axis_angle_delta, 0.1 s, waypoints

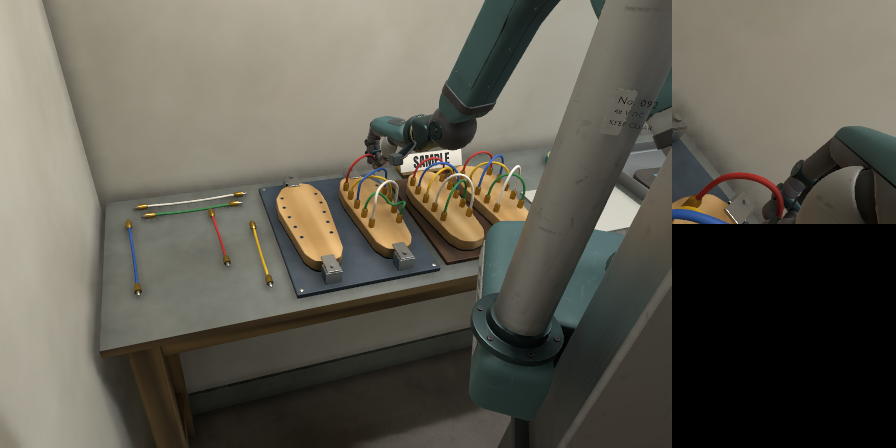R 446 410 93, 25 24 -94, 66 67 34, 0, tips 15 39 124, 21 53 124, 4 50 122. Base. Camera -436 279 612, 77 18 -61, 27 -96 6

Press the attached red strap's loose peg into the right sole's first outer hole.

position: 0.1 -0.1 -1.2; rotation: 0.58 0.55 -0.60 11.5; thumb: 0.1 0.1 -0.1; index: 0.0 -0.3 -0.1; middle: 0.0 0.0 0.0
base: 0.0 0.0 0.0
